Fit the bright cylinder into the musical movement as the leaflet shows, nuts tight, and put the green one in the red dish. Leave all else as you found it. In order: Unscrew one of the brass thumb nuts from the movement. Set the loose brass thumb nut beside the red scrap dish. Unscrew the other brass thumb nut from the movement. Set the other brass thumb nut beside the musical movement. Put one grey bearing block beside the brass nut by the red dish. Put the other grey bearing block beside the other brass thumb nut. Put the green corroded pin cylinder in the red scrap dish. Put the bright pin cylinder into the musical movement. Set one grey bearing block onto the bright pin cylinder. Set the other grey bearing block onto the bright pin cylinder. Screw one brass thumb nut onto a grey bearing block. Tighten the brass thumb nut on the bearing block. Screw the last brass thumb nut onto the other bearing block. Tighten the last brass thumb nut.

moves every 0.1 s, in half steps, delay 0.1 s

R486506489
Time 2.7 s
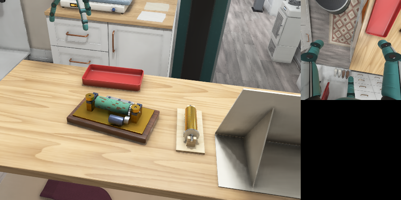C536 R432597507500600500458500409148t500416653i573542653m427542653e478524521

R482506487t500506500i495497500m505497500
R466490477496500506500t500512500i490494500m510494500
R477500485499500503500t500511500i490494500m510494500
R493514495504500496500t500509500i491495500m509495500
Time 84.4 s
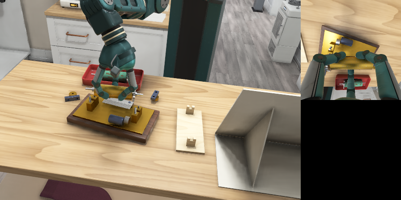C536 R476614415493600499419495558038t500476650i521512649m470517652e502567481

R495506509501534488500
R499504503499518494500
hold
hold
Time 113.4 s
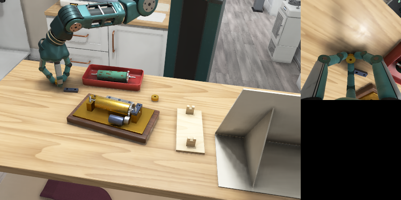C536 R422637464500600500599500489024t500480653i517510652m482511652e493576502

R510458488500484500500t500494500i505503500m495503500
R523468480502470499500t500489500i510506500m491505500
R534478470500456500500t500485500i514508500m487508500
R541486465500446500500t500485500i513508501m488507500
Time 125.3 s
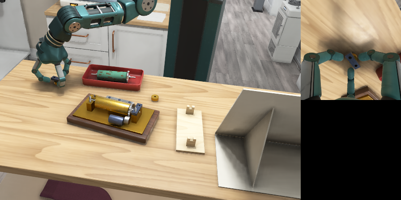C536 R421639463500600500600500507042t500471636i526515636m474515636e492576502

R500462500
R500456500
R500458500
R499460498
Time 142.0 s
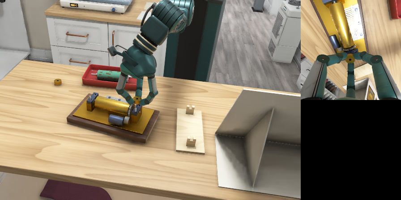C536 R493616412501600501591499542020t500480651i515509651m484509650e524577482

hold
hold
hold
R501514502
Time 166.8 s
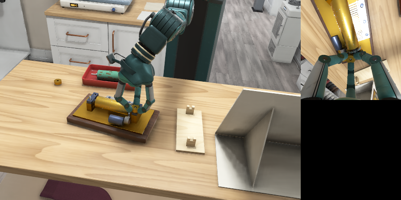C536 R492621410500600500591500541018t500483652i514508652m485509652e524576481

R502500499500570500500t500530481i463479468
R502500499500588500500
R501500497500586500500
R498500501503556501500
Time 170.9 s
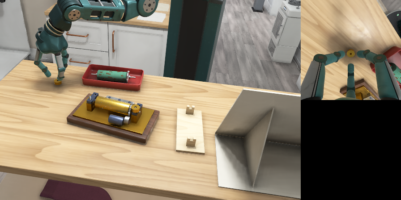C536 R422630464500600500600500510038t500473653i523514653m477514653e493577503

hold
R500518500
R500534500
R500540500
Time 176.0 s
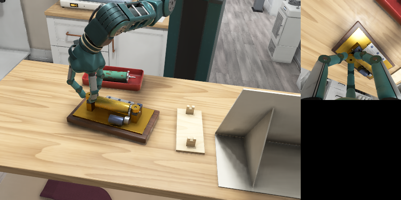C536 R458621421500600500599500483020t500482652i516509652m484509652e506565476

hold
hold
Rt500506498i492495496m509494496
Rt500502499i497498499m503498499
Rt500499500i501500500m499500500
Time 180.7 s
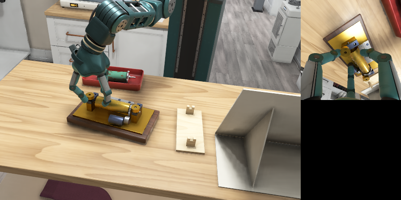C536 R464620420510599501598490520058t500461653i531518652m469518653e507571481

R497504521t500508499
R452506470t500505499
R474504433t500501500
R524506430
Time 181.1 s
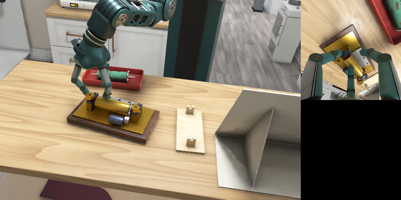C536 R461620424511599502598489519055t500465652i531518652m469518653e506569481

R525502483t500499500
R501500544
R510498571
R529502564t500504499
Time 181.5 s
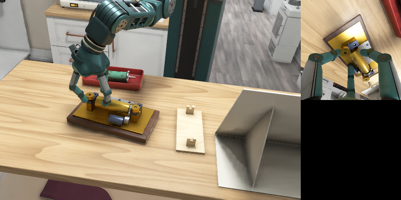C536 R464620423510600501598490519059t500459653i531518652m469518653e508574484

R496504520t500508499
R452504470t500505499
R474504433t500501500
R524506430
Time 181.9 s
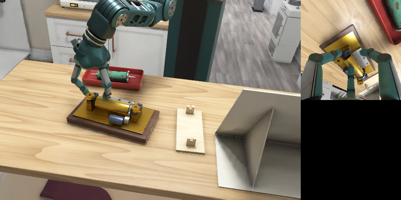C536 R461620424511599502598489519055t500465652i531518652m469518653e506569481

R525504483t500499500
R503500543
R512498570
R529500564
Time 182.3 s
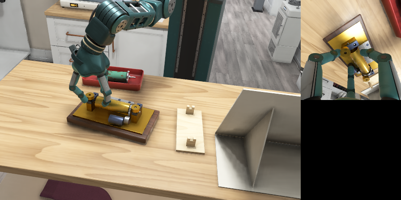C536 R464621421510599501598490520058t500461653i531518652m469518653e507571481

R496504520t500508499
R452504470t500506499
R475504434t500501500
R521506430
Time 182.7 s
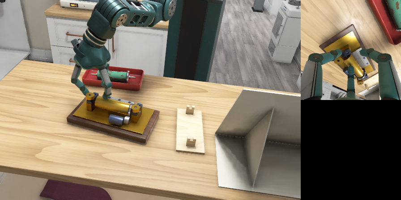C536 R462620426510599502598489519055t500465652i531518652m469518653e507573484

R525504483
R504500545
R513498572
R529500564
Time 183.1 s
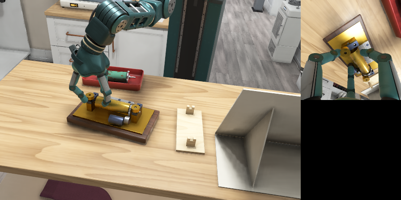C536 R464620423510600501598490520059t500459653i531518652m469518653e508574484

R495504518t500508499
R452506470t500505499
R475504434t500501500
R524506430
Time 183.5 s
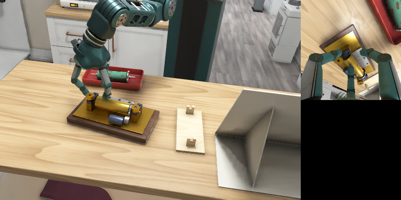C536 R462620426510599502598490519055t500465652i531518652m469518653e507573484

R526502481t500499500
R503500543
R510498571
R528502567
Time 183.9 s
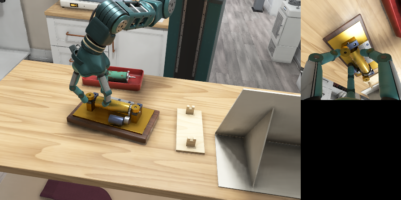C536 R464620423510600501598490520059t500458653i531518652m469518653e508574484

R496504520t500509499
R447504474501500502500
R445502456499500512500t500501500
R476504460496500520500
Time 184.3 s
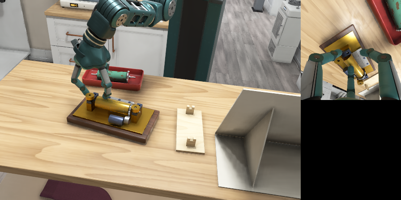C536 R460620425509600502598491519055t500465652i531518652m469518653e506571483

R498500477496500515500
R502498495497500508500
hold
hold
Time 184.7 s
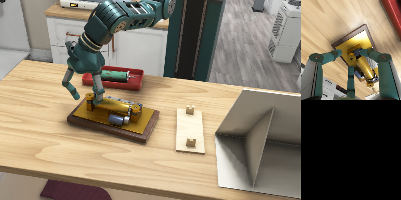C536 R458620421500600500598500519055t500465653i531518652m469518653e508571482

R499504498
hold
R500504500
R500504500
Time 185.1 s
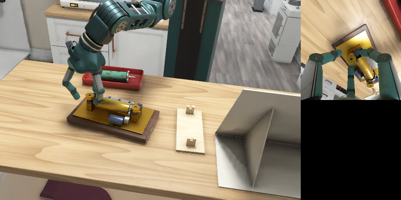C536 R458621421500600500598500519055t500465653i531518652m469518653e508572482

hold
hold
R528502480503500488500
R551502468506498479500
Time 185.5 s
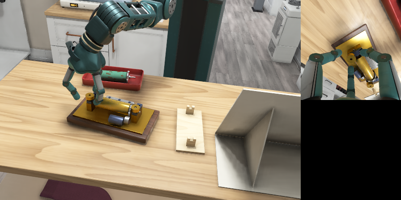C536 R459621421501600500598499519055t500465653i531518652m469518653e508570480

R532502502506498484500
R500504551
R507502570
R526502567
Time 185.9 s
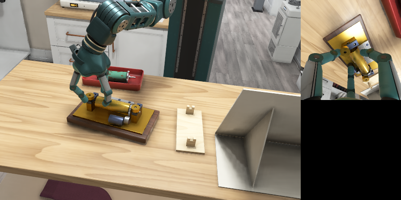C536 R464621421509600502597490521058t500460653i531518652m469518653e508571481

R497502521t500508499
R455504471t500505499
R475506434t500501500
R523506429t500499500
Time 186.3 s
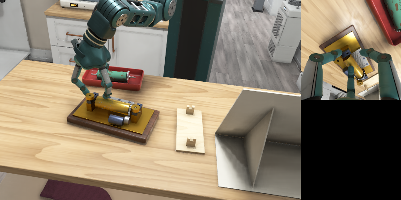C536 R462620426510599502597490520055t500465653i531518652m469518653e507573484

R524504481
R503500543498500501500
R511498573
R527500565
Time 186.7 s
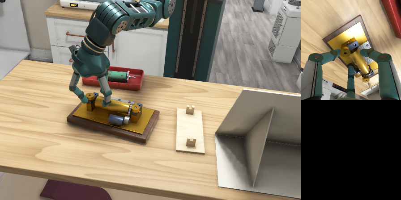C536 R464621423510600502597490520059t500458654i531518652m469518653e509574484

R495504518t500509498
R452506470t500505499
R475504434t500501500
R524504430
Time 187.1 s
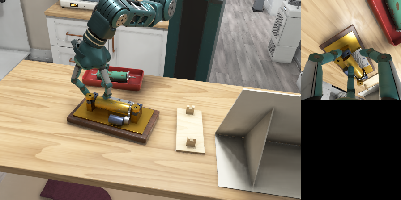C536 R462621426510599502597490520055t500465652i531518652m469518653e507573484

R526502481
R503500543t500499500
R511500573
R528502567t500504499
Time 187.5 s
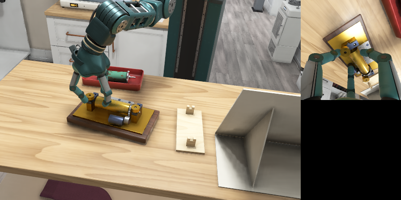C536 R464621421510600502597490521058t500460653i531518652m469518653e508571481

R494504521t500509499
R452506470
R475504434t500501500
R523506429
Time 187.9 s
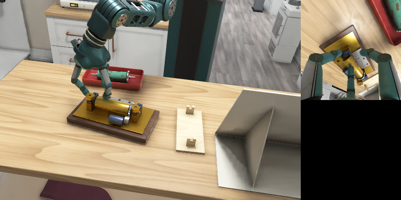C536 R461621425510599502597489520055t500465653i531518652m469518653e506570481

R526502481t500499500
R503500543
R511498573
R528502567
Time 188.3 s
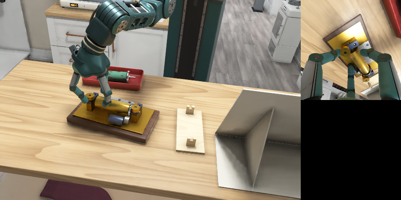C536 R464621423509600502597490520059t500459654i531518652m469518653e509574484

R496504520t500508498
R452506470t500505499
R474504433t500501500
R524506430
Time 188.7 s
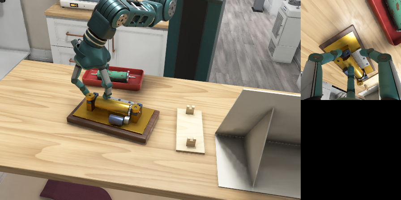C536 R462621426510599502597490520055t500465652i531518652m469518653e507573484

R527502482
R502500546
R510498571
R527502565
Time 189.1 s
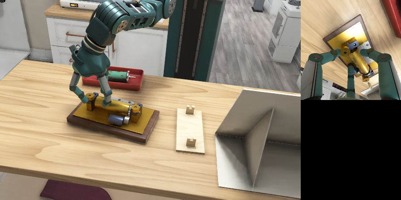C536 R464621421510600502597490521058t500460653i531518652m469518653e508571481

R495504518t500508498
R452506470t500505499
R475506434t500501500
R524506430t500499500
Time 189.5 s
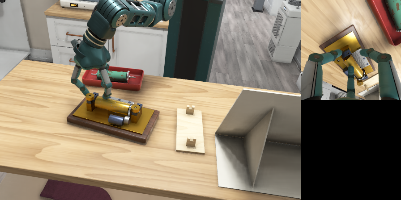C536 R462621426510599502597490520055t500465652i531518652m469518653e507573484

R526502481
R503498543t500499500
R511498573
R527502565
